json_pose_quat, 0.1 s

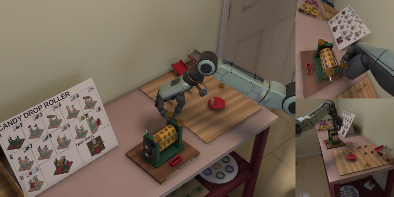R 595 315 173, -1 0 -100, 80 61 0, 16, tips 18 38 148, 32 74 150, 8 74 149, -13 52 67. Base. Camera -197 1321 1358, 51 -56 -66, -74 -67 0
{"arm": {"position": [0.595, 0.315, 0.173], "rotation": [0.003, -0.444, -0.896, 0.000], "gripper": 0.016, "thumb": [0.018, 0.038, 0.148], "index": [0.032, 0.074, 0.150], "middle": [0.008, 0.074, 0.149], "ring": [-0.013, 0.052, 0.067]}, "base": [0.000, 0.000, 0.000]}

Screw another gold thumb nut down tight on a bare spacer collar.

{"arm": {"position": [0.594, 0.317, 0.173], "rotation": [-0.001, -0.567, -0.823, 0.001], "gripper": 0.001, "thumb": [0.023, 0.061, 0.140], "index": [0.029, 0.062, 0.146], "middle": [0.008, 0.063, 0.144], "ring": [-0.013, 0.051, 0.067]}}
